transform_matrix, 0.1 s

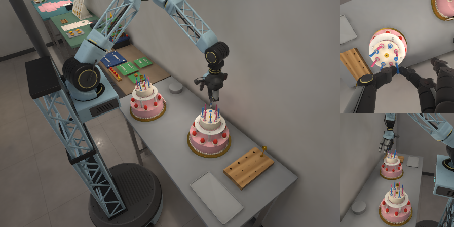R 616 -295 307, 2 7 -100, 34 94 8, 2, tips 0 -13 175, 30 95 176, 0 12 177, -30 95 176. Camera 21 -992 1075, 32 65 -69, 86 -50 -8
matrix: -0.941 0.338 0.025 0.616 0.339 0.938 0.074 -0.295 0.002 0.078 -0.997 0.307; gripper: 0.002; thumb: 0.000 -0.013 0.175; index: 0.030 0.095 0.176; middle: 0.000 0.012 0.177; ring: -0.030 0.095 0.176

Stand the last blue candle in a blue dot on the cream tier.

matrix: -0.941 0.337 0.026 0.616 0.338 0.938 0.078 -0.294 0.002 0.082 -0.997 0.290; gripper: 0.000; thumb: 0.000 -0.006 0.172; index: 0.030 0.094 0.177; middle: 0.000 0.001 0.172
